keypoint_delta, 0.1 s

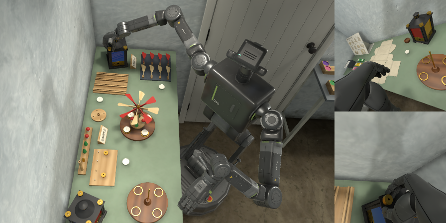R -228 1341 1411, 1 100 0, -84 0 54, 27, tips 14 24 124, 24 67 126, 6 66 126, -10 41 61, -21 39 55. L 224 1234 434, 0 100 0, 74 0 67, 96, tips 15 12 123, 21 -106 124, 4 -106 125, -13 -107 122, -28 -104 102. Base. Camera 1521, 8 81 57, 99 -10 0

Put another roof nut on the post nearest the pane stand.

R499499502500501511497501483t500501500i500500500m500500500r500500499l501501500 L499500500 B500500500
